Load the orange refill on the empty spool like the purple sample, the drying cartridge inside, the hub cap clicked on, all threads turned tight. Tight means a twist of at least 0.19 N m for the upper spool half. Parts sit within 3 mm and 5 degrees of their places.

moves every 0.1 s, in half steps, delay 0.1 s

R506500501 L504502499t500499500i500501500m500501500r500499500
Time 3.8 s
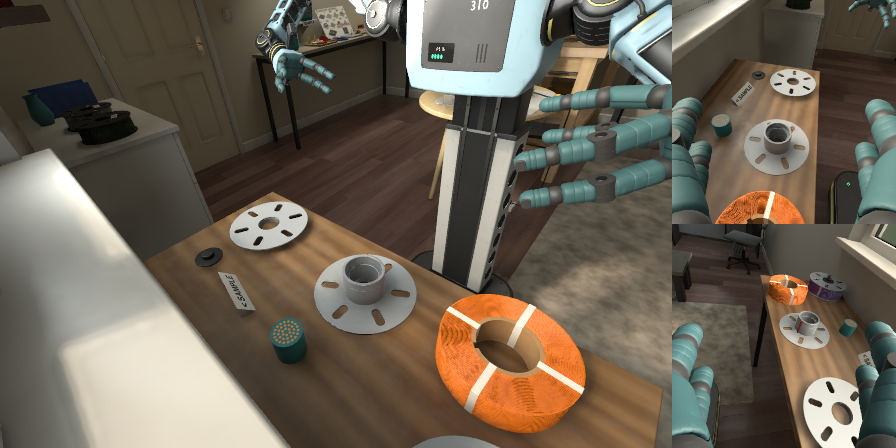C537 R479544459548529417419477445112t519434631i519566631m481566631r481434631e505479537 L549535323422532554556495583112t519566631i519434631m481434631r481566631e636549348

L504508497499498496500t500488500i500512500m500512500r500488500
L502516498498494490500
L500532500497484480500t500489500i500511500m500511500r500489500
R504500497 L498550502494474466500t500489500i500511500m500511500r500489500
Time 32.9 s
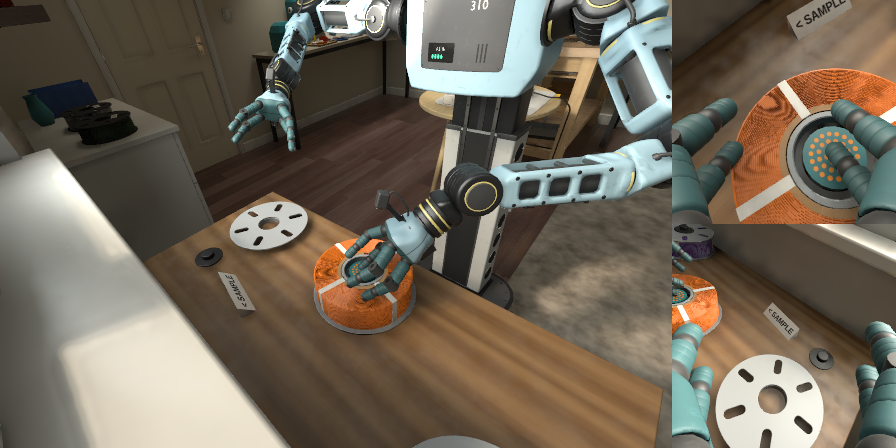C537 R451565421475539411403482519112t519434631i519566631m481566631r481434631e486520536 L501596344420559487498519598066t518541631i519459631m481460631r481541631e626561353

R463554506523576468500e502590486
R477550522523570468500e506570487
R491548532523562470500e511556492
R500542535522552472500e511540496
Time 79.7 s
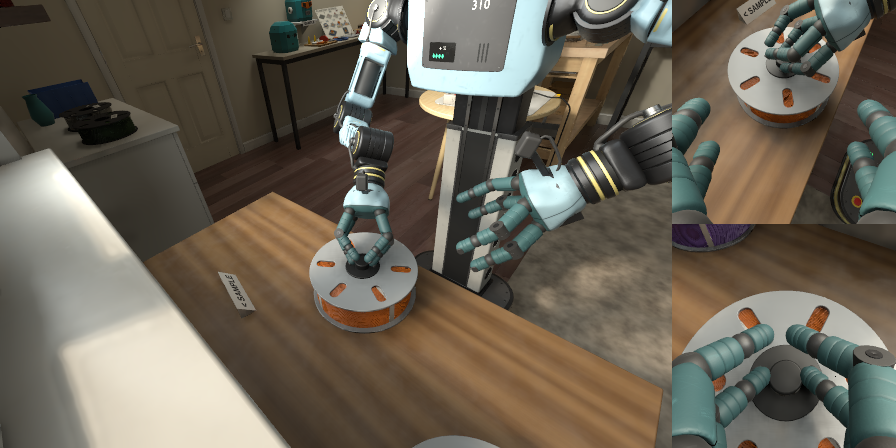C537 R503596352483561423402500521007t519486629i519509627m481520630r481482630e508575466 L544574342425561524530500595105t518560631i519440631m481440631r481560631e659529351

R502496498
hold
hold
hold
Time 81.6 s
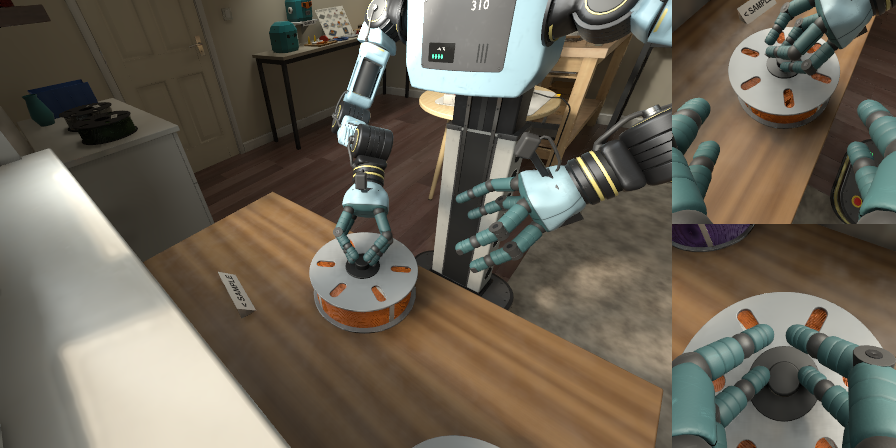C537 R503595352483561423402499521009t519485629i519510627m481519630r481481630e508575466 L543574341425561524530500595105t518560631i519440631m481440631r481560631e659528351

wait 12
R504504499t500499500i500502500m500491497r500510496
Rt500492502i500510502m500499500r500501499
Rt500484502i500521503m500511501r500490500
Rt500481502i500524503m500516501r500484501
Rm500517501r500484501
R502502498m500510500r500490500
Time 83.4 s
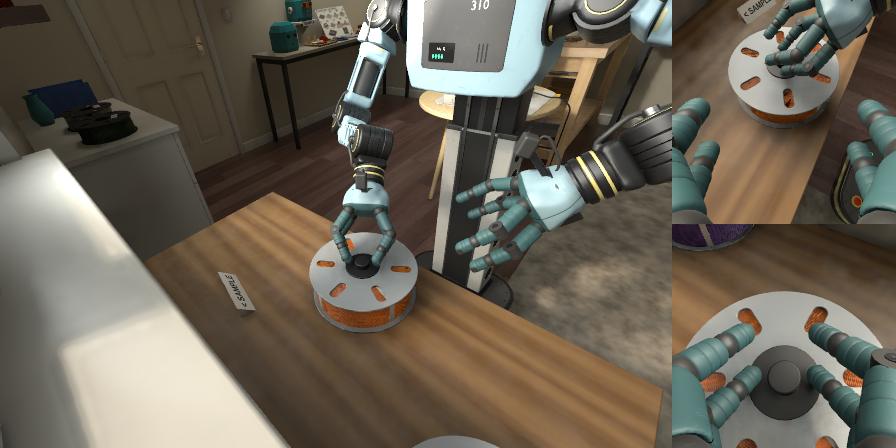C537 R503595353483561423402499521048t519467631i519531631m481531631r481469631e508575466 L543574342425561524530500595105t518560631i519440631m481440631r481560631e659528351

R502500498r500496500
R502496498m500501500
R502486498
R502472500
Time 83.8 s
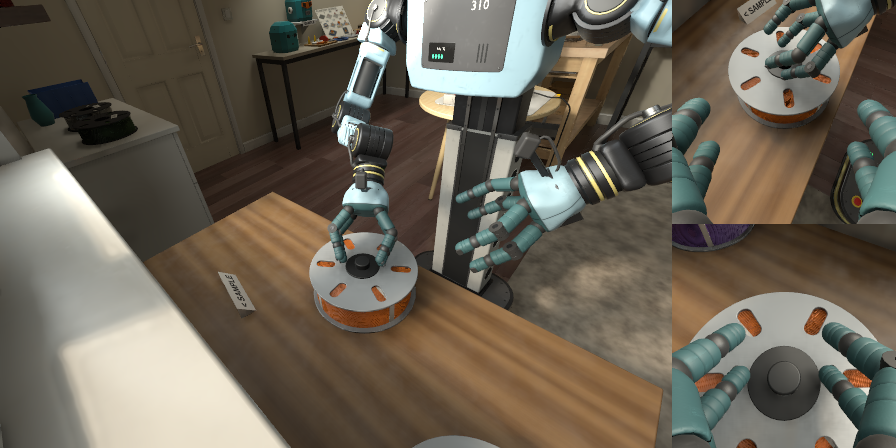C537 R503594353483562423402499521054t519465631i519535631m481536631r481465631e508574466 L543574342425561524530500595105t518560631i519440631m481440631r481560631e659528351

R505446507
R507422517
R513404538e459492535
R516396558e457492546
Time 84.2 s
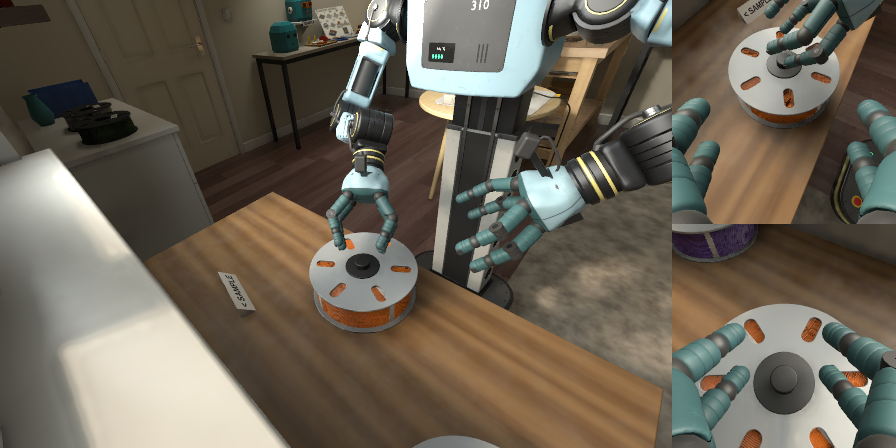C537 R504584355483561423402499521054t519465631i519535631m481536631r481464631e506573466 L543574341425561524530500595105t518560631i519440631m481440631r481560631e659528351

R520396572e456494552
R521402576e460494552
R517420564
R514442546
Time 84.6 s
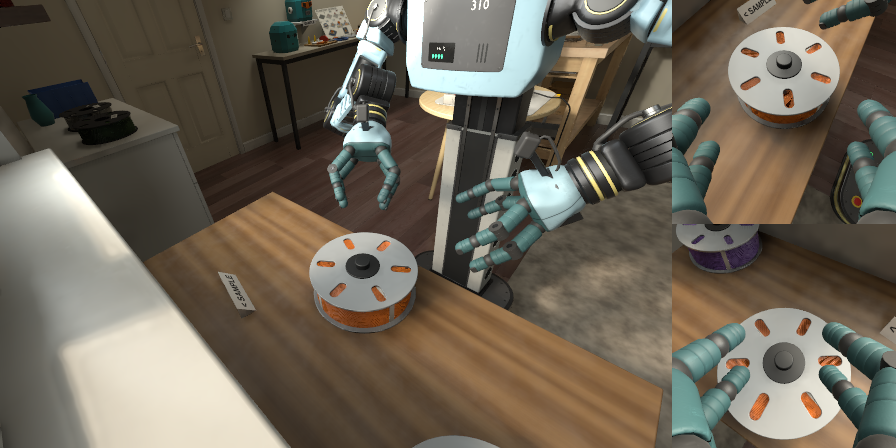C537 R506567367483561423402499521054t519465631i519535631m481536631r481464631e502572469 L543574342425561524530500595105t518560631i519440631m481440631r481560631e659528351

R509468527
hold
R505496503
hold
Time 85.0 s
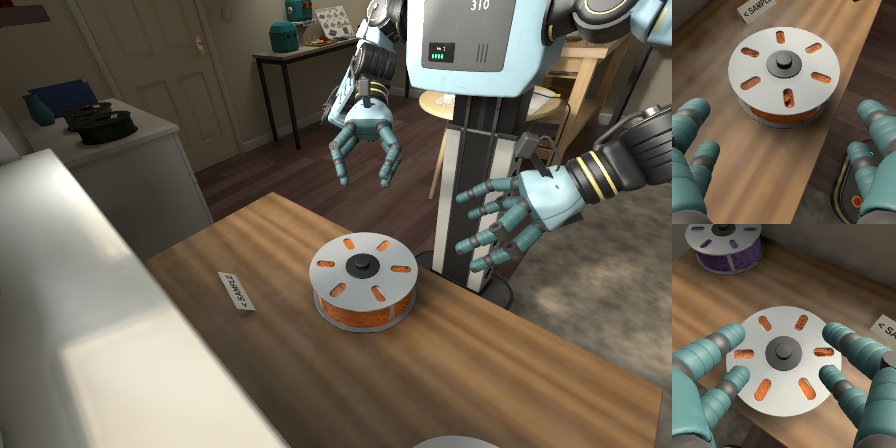C537 R507564370483561423402499521054t519465631i519535631m481536631r481464631e501571469 L543574341425561524530500595105t518560631i519440631m481440631r481560631e659528351

hold
hold
hold
hold
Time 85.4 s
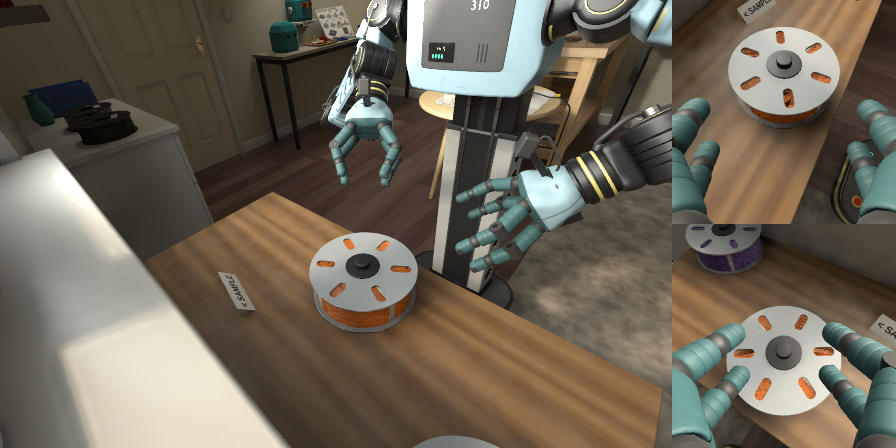C537 R507564370483561423402499521054t519465631i519535631m481536631r481464631e501571469 L543574342425561524530500595105t518560631i519440631m481440631r481560631e659528351

hold
hold
hold
hold
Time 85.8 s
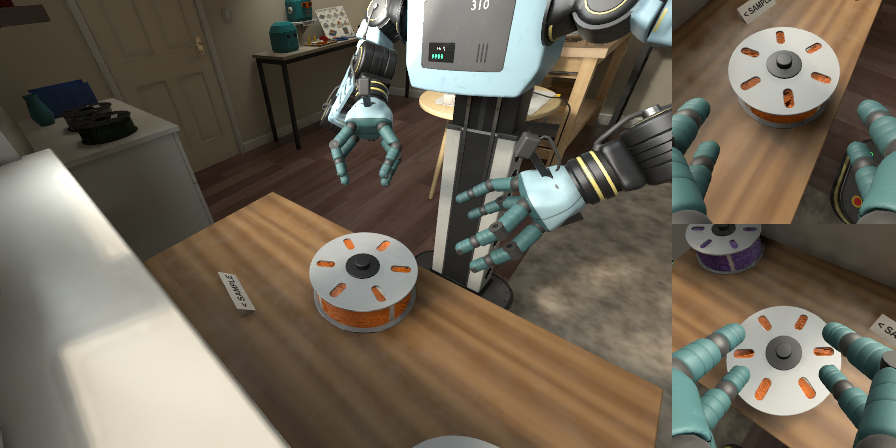C537 R507564370483561423402499521054t519465631i519535631m481536631r481464631e501571469 L543574341425561524530500595105t518560631i519440631m481440631r481560631e659528351

done
